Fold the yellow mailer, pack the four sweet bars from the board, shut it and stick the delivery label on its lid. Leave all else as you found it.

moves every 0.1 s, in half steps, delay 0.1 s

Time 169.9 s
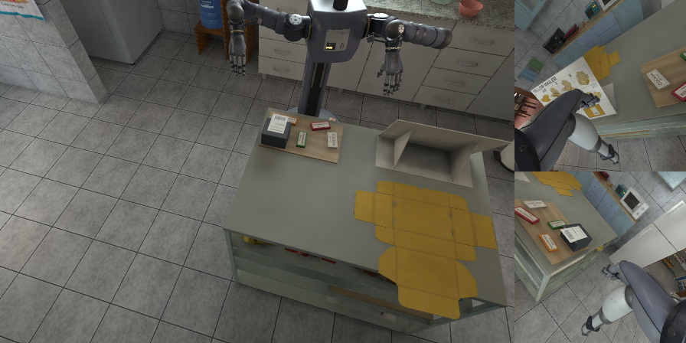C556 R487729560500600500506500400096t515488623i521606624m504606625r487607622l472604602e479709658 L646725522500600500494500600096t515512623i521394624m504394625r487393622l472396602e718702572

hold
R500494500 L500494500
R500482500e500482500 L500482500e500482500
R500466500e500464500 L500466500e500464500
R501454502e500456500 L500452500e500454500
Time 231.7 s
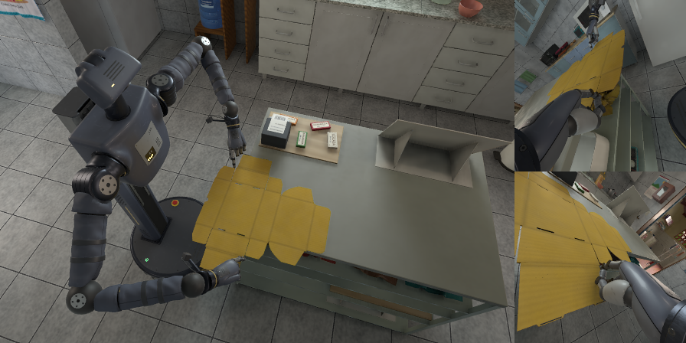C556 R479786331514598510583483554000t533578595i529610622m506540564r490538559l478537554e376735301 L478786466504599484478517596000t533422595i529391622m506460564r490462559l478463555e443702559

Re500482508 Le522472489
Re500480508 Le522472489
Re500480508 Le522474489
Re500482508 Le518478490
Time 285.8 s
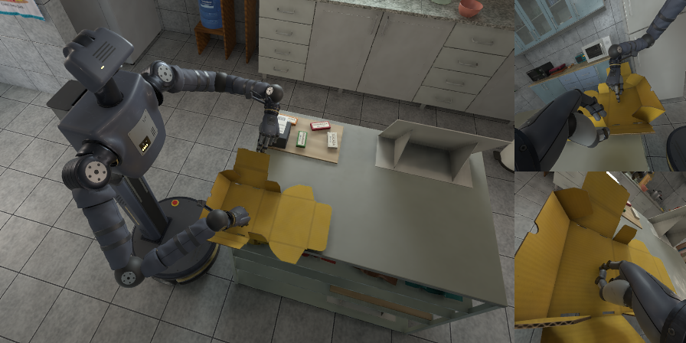C556 R482780378496600496566506575000t533578595i529610622m506540564r490538559l478537554e404742319 L508742443471592472493527596020t515471624i524436625m506436626r490460566l479461559e466729527

Ri496486503 L549526419523524499500
L542540425520526498500
L536554433518526497500
Ri495485504 L527562444515524495500
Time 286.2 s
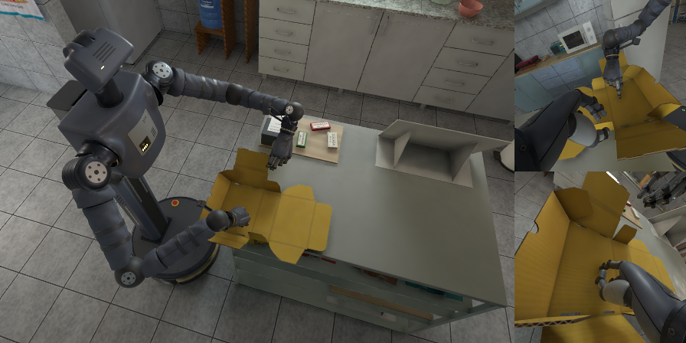C556 R482780377496600496566506575000t533578595i529610621m506540564r490538559l478537554e404742319 L518747427467594495513510599020t515471625i524436625m506436626r490460566l479461560e482724501

L516560462511520495500
L508554479507514496500
L502548491
L496540499
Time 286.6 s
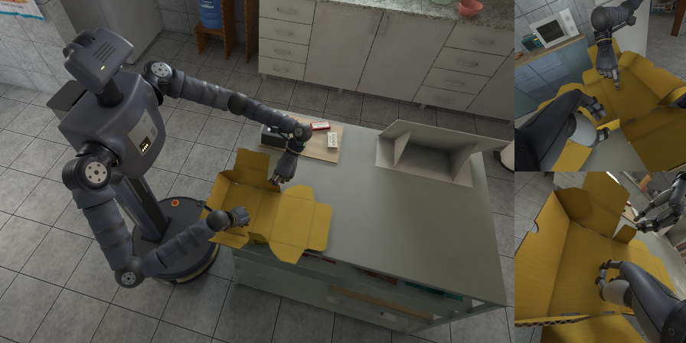C556 R482780377496600496566506575000t533578595i529610621m506540564r490538559l478537554e404742319 L521761418470595509528500596020t515471625i524436625m506436626r490460566l479461560e485722484

L495534504
L499528502
L500522500
Ri495484505 L499520498
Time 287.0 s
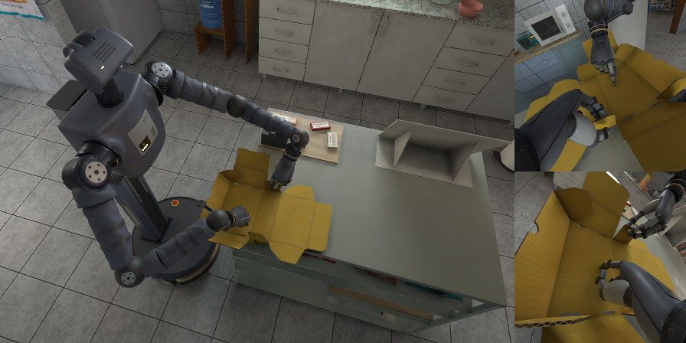C556 R482780377496600496566506575000t533578595i529610621m506540564r490538559l478537554e404742319 L519767419471595509528500596020t515471625i524436625m506436626r490460566l479461560e483726486

L500520500
L500518500
L502512499
hold
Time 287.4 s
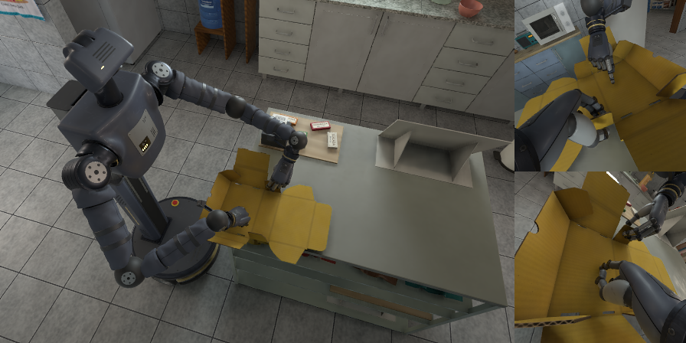C556 R482780377496600496566506575000t533578595i529610621m506540564r490538559l478537554e404742319 L518770419471595509528500596020t515471625i524436625m506436626r491460566l479461560e483727486

hold
Lt500494500i500505500m500506500
hold
Li500506500m500506500
Ri496484504 Lt500495500i500506500m500501500
